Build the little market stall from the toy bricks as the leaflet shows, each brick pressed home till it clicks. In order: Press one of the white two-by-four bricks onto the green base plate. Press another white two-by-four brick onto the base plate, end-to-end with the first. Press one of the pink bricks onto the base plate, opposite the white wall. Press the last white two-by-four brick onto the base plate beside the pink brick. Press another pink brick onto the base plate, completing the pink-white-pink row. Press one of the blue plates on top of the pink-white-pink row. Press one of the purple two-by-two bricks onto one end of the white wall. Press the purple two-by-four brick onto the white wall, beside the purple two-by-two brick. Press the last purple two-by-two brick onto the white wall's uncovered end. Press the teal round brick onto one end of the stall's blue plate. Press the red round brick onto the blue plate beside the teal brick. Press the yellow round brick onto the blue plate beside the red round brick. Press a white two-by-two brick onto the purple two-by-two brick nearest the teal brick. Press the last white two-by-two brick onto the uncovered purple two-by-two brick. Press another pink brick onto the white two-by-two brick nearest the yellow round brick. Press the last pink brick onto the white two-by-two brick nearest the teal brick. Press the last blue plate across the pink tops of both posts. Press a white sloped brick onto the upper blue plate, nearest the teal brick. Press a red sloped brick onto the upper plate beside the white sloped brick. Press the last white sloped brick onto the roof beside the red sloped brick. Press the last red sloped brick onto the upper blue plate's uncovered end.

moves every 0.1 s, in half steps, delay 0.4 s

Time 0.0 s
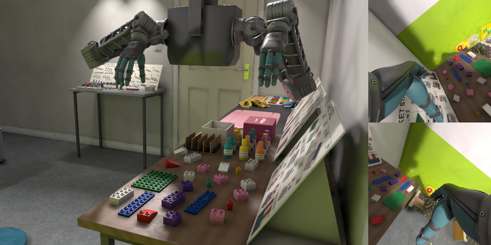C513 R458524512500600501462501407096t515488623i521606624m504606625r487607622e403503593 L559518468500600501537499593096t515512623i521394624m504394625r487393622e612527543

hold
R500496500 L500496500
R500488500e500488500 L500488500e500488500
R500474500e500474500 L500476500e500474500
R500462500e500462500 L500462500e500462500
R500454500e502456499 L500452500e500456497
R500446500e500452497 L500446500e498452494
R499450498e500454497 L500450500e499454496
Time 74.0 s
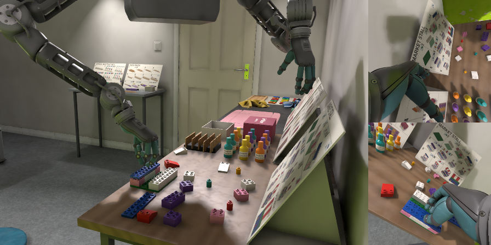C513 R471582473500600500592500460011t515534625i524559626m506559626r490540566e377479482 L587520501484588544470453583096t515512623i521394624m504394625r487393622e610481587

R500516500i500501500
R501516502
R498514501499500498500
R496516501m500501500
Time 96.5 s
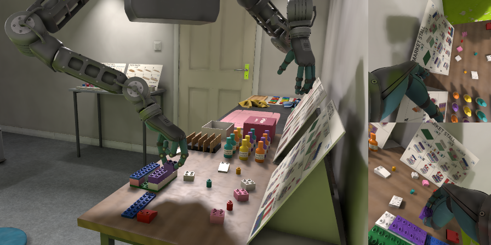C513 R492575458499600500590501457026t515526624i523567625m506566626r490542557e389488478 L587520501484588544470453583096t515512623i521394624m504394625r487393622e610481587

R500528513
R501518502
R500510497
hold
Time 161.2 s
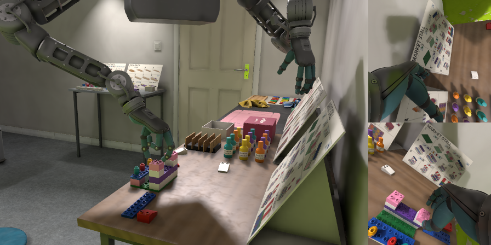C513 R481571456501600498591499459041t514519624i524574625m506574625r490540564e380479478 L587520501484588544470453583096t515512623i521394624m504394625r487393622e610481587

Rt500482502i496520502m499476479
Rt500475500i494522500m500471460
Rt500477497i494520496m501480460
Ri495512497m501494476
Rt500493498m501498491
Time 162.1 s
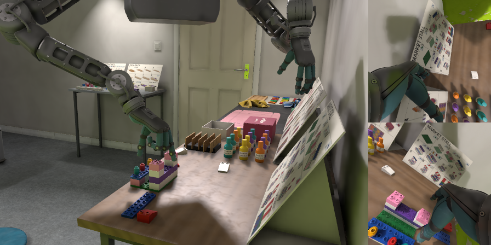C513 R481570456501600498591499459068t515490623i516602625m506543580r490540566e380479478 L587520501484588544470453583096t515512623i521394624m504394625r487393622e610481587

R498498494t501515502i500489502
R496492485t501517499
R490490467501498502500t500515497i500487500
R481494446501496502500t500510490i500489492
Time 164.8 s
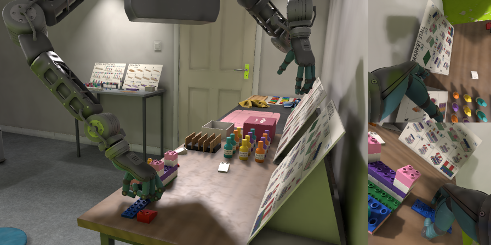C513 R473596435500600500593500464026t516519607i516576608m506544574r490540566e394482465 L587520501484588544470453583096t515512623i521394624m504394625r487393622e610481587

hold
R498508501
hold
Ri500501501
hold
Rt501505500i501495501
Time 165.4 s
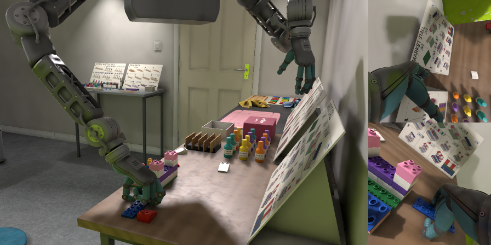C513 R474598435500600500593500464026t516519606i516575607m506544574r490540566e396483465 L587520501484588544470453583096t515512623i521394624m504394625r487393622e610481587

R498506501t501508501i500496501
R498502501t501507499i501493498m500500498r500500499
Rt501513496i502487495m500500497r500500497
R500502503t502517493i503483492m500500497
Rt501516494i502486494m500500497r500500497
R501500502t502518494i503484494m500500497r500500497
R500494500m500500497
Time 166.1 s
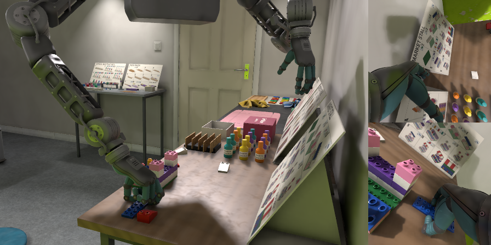C513 R473598435500600500593500464016t517525606i517569606m506544573r490540565e396483465 L587520501484588544470453583096t515512623i521394624m504394625r487393622e610481587

R500484500t502517493i503483493m500500497r500500497
R500464500t502519491i503482491m500500497
R500444500i503482491m500500497r500501497
R500422500
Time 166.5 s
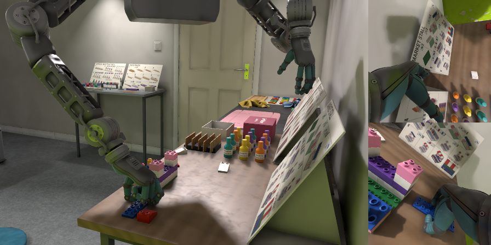C513 R473598435500600500593500464015t517526606i518569607m506544569r490540561e395483465 L587520501484588544470453583096t515512623i521394624m504394625r487393622e610481587

R501406504m500501497r500501498
R509410528
R521430560r500501499
R534462588501502502500
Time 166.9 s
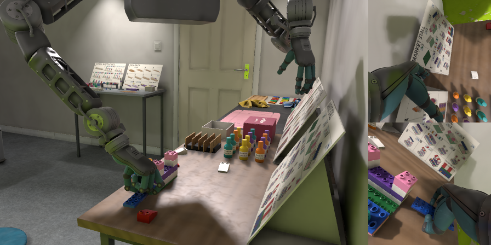C513 R474590435500600500593500464015t518527607i520568607m506544565r490541558e391480466 L587520501484588544470453583096t515512623i521394624m504394625r487393622e610481587

R538486600501504502500
R539498602
R536500594500502500500
R529500576499502498500
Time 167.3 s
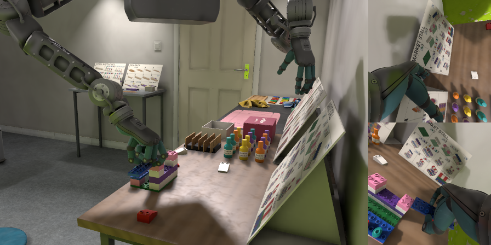C513 R476573443500600500593500464015t518527607i520568607m506545563r490542556e382474469 L587520501484588544470453583096t515512623i521394624m504394625r487393622e610481587

R523502558e507524522
R515504539500502500500
R510504525
R504504515
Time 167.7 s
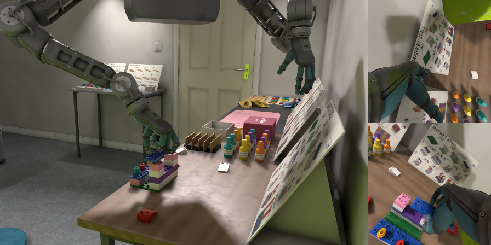C513 R484572463499600500593501462015t518527607i520568607m506545563r490542556e382481478 L587520501484588544470453583096t515512623i521394624m504394625r487393622e610481587

R502504506
hold
R500502500
hold
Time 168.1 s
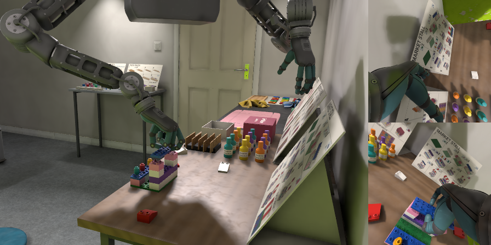C513 R487573471499600500592501461015t518527607i520568607m506545563r490542556e383485482 L587520501484588544470453583096t515512623i521394624m504394625r487393622e610481587

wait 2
R499508498504508499500
R498516494508514497500t503519491r499501499
R499516496
R500512497502504499500
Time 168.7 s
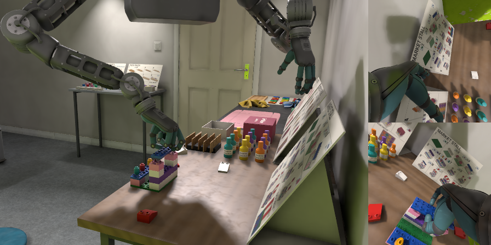C513 R487573471499600500592501461015t518527607i520568607m506545563r490542556e383486482 L587520501484588544470453583096t515512623i521394624m504394625r487393622e610481587

hold
R500504500
hold
hold
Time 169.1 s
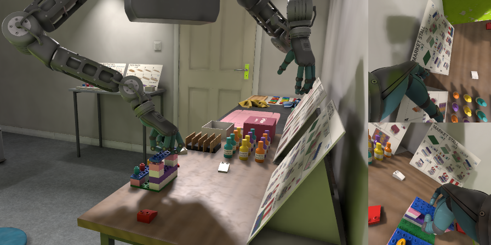C513 R487576470501600503590501456015t519527607i520568607m506545563r489543556e383487484 L587520501484588544470453583096t515512623i521394624m504394625r487393622e610481587

hold
R498504501500496500500
R498502501500494500500
R500502500500494500500
hold
R500504500
hold
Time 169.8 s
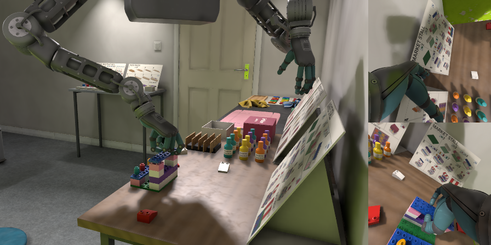C513 R487576470501600503590500456015t519527607i520568607m506545563r489543555e384487484 L587520501484588544470453583096t515512623i521394624m504394625r487393622e610481587

R498510501
R497514502
R497514502
hold
R497510502
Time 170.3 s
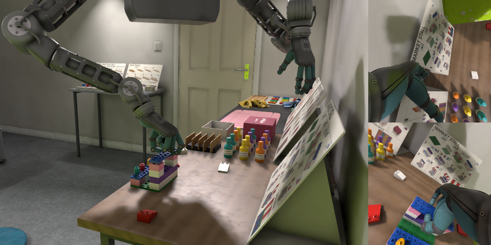C513 R487576470501600503591500458015t519527607i520568607m506545563r489543555e384487483 L587520501484588544470453583096t515512623i521394624m504394625r487393622e610481587

R498506501
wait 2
R498504501500498500500
R496502501500496500500
hold
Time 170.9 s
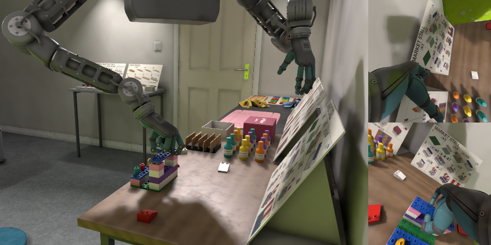C513 R487576470502600503591500458016t519526607i520568607m506545563r489543555e384487483 L587520501484588544470453583096t515512623i521394624m504394625r487393622e610481587

R497504500
R500504500
hold
R498508501
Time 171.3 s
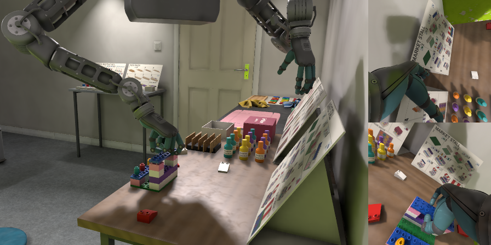C513 R487576470502600504591500460015t519526607i520568607m506545563r489543555e383487482 L587520501484588544470453583096t515512623i521394624m504394625r487393622e610481587

R498512501
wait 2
R498508501t502520491i500483493
R498504501
hold
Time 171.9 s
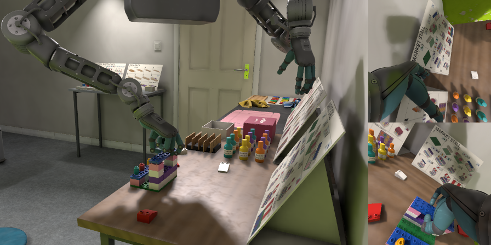C513 R487577470502600503592500460016t519526607i520568607m506545563r489543555e384487482 L587520501484588544470453583096t515512623i521394624m504394625r487393622e610481587

R499504498
hold
hold
hold
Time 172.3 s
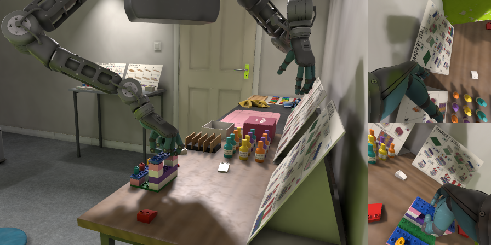C513 R487577470502600503592500460016t518526607i517568607m506545563r489543555e384487482 L587520501484588544470453583096t515512623i521394624m504394625r487393622e610481587

R500502500t501511496i501491497
R500500500t499500500i500499500
R500496500t500498500i500502500
R500492500t500495500i500504500
R500482500t499493501i499506500m500499503r500499503
R500476500t498495500m500500506r500499505
R500482500m500500506r500499505
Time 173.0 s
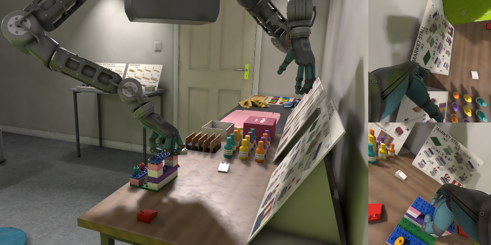C513 R487577470502600503592500460016t518526607i517568607m506545563r489543555e384487482 L587520501484588544470453583096t515512623i521394624m504394625r487393622e610481587

R500492500t499500499m500500506r501499505
Rm500499505r501499505
Rm500499504r500499504
Rt501505500i501494501m500500503r500499503
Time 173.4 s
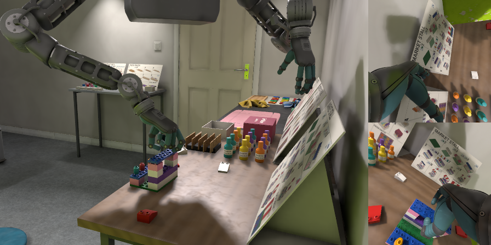C513 R487573470501600503592500460025t517519607i516574607m506544567r489542559e383485482 L587520501484588544470453583096t515512623i521394624m504394625r487393622e610481587

R498500494498502501500t501511500i501488501
R494500487497502502500
R495498484497502502500t500508500
R495498484496502501500t499498499i500498498
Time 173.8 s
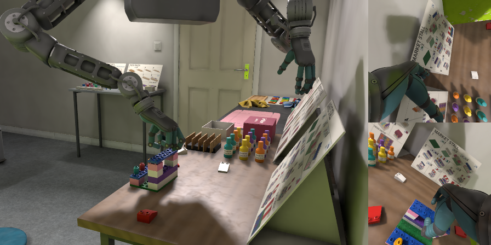C513 R487572470501600503592500460025t517519607i516574607m506543573r490541564e382485482 L587520501484588544470453583096t515512623i521394624m504394625r487393622e610481587

R497498490496502501500t500502498i502492496m500500498r500500498
R496502495t500499500i500499500m499500500r500500501
R499508498t501502500m500500501r500500501
R500514500t501502499i500499500m500500501r500500501
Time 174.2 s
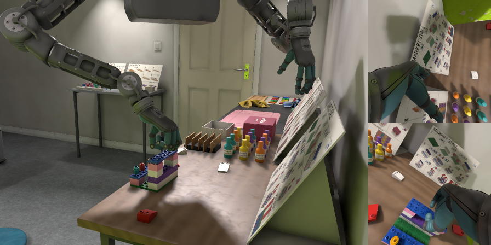C513 R486572468500600502591501459008t517531607i518563608m506544574r490540566e382485481 L587520501484588544470453583096t515512623i521394624m504394625r487393622e610481587

R501516502t501508496i501492496m500500497r500500497
R500516503t500501501i500501501m500500499r500499500
R498516501i499504502m500500501r500500501
R495518504i498507504
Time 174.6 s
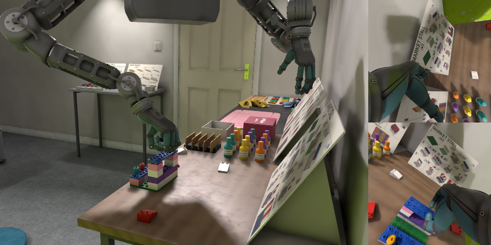C513 R486573466500600500591500458007t518531606i518561608m506544574r490540566e382485482 L587520501484588544470453583096t515512623i521394624m504394625r487393622e610481587

R494524505i498507504
R494528505t499496503i498507504
R494524505499500498500t499495504i498508505
R494524505498500497500t499494505i498508506
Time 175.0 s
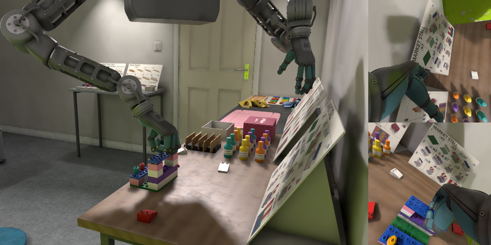C513 R486575467501600500591499458000t518535604i519557605m506543574r490540566e383486483 L587520501484588544470453583096t515512623i521394624m504394625r487393622e610481587

R492524506498502497500i498509506
R494522505498502497500t499493506i498510507
R497514502498500501500
R497504500502500506500t499492506i498510507
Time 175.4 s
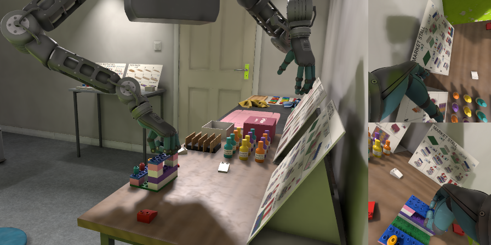C513 R486576467503600499591497458001t518535603i519559605m506543574r490540566e383486483 L587520501484588544470453583096t515512623i521394624m504394625r487393622e610481587

R499498498503500510500t500493504i499506504
R499492498502500509500t501500500i500499500m500500499r500500499
R497484500t500499501i501495497m499500500
R499478498501500502500t500501499m500500501
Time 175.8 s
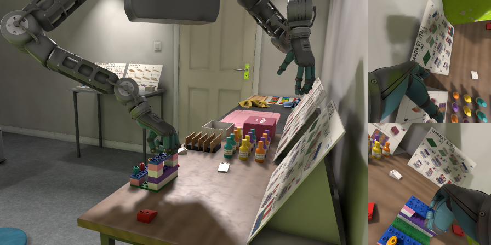C513 R486575467505600498591495458003t517534605i518561607m506544574r490540566e382486485 L587520501484588544470453583096t515512623i521394624m504394625r487393622e610481587

R500484500i500499499m500500501
Rt500501499r500500501
Rt500501500
hold
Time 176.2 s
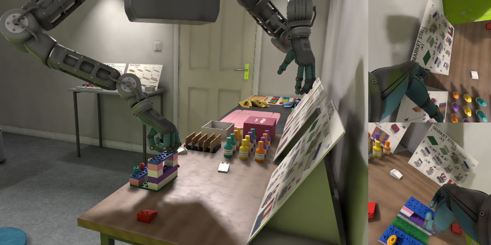C513 R485573467500600500591500458007t518531607i518563608m506543574r490540566e382485482 L587520501484588544470453583096t515512623i521394624m504394625r487393622e610481587

Rt499494500i499506500
R500498500t498483503i497518502
R500496500t497483505i498518505
R500492500t497488505i498513505
R501486502t498493503e497492492
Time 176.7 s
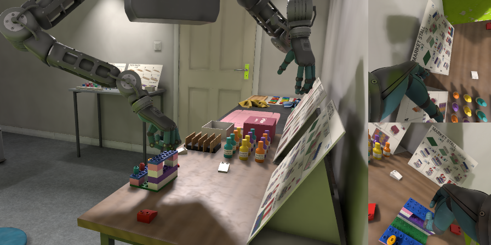C513 R486572467500600500591500458006t518532606i518562608m506543575r490540566e382484482 L587520501484588544470453583096t515512623i521394624m504394625r487393622e610481587

R502476516499496498500e494488492
R506468536499488498500e490488497
R510476571499478498500t501499500e493496508
R517490599499470496500e498508514
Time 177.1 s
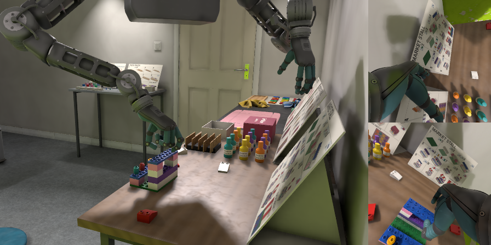C513 R486571467500600500591500458032t515515611i515581612m506543575r490540566e381484482 L587520501484588544470453583096t515512623i521394624m504394625r487393622e610481587

R521498621498464494500t501500500e504516518
R522500628498462494500
R524500631499460493500
R521502631501460494500
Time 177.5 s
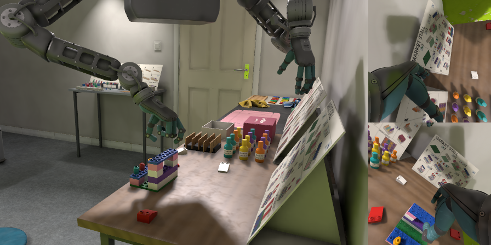C513 R487565474501600500594499465037t514511612i515582613m506543575r490540566e380482481 L587520501484588544470453583096t515512623i521394624m504394625r487393622e610481587

R521500631501460494500
R521502631501460494500
R522510628502460493500
R522524618503464495500e546538507
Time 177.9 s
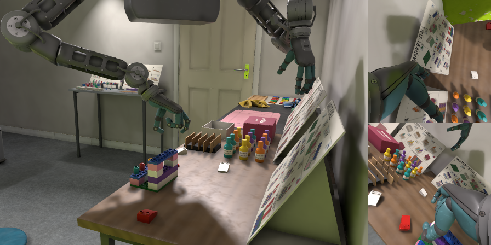C513 R491565500506600499599494491037t515511612i515582613m506543575r490540566e381486485 L587520501484588544470453583096t515512623i521394624m504394625r487393622e610481587

R513558579502476496500
R507588535502488499500
R500590510
R501570502
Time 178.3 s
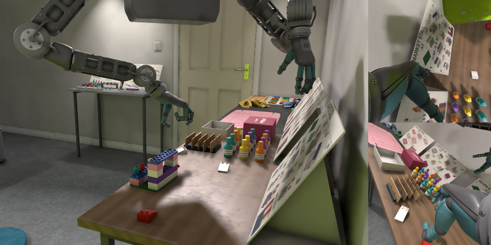C513 R496566527510599502597490520037t515511612i515582613m506543575r490540566e387493489 L587520501484588544470453583096t515512623i521394624m504394625r487393622e610481587

R500548500
R499534498
R499520498
R499510498
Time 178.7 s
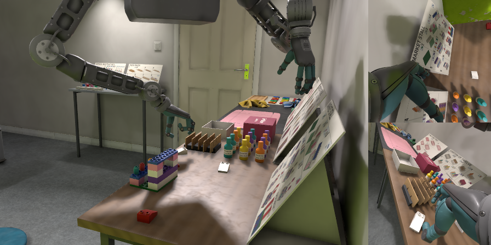C513 R498580538511599504594488531037t515511612i515582613m506543575r490540566e395500492 L587520501484588544470453583096t515512623i521394624m504394625r487393622e610481587

R500504500
hold
hold
hold
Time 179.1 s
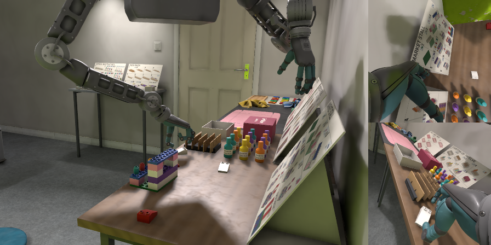C513 R498588538511599504594488531037t515511612i515582613m506543575r490540566e398502494 L587520501484588544470453583096t515512623i521394624m504394625r487393622e610481587

hold
R502512499499498498500
R502526499
R502534499500498500500
R501530502
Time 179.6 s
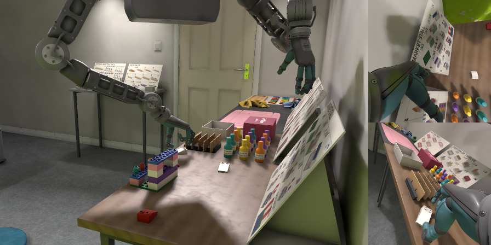C513 R498589538511599504594488531037t515511612i515582613m506543575r490540566e398502494 L587520501484588544470453583096t515512623i521394624m504394625r487393622e610481587

R500522500
R500514500
R500510500
hold
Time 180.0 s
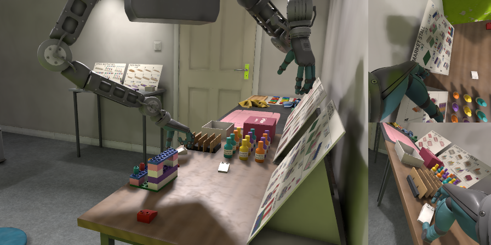C513 R498593538512599504594488532037t515511612i515582613m506543575r490540566e400503494 L587520501484588544470453583096t515512623i521394624m504394625r487393622e610481587

hold
Rt502510495i502489494
Rt501505500i501494499m500500499r500500499
R503504500t501512498i501489498m500500497r500500497
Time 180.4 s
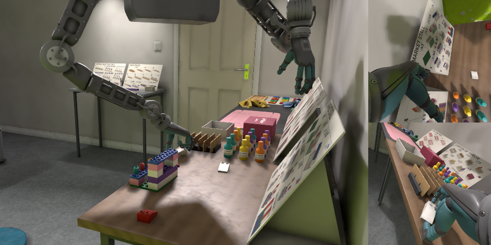C513 R498596538511599504594488532036t515512611i515582613m506543575r490540566e401504495 L587520501484588544470453583096t515512623i521394624m504394625r487393622e610481587

Rt501517497i502484496
Rt502519495i503481493m500500497r500500497
R500500500m500500497r500500497
R500492500m500500497r500500497
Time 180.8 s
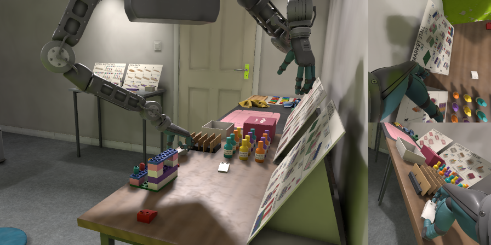C513 R498596538511599504594488532029t516517609i516577611m506543574r490540566e401504495 L587520501484588544470453583096t515512623i521394624m504394625r487393622e610481587

R500482500i503483494m500500497r500500497
R500462500t502519494m500500497r500500497
R500440500t502523489i503482489m500500497
R497414500m500500497r500501497
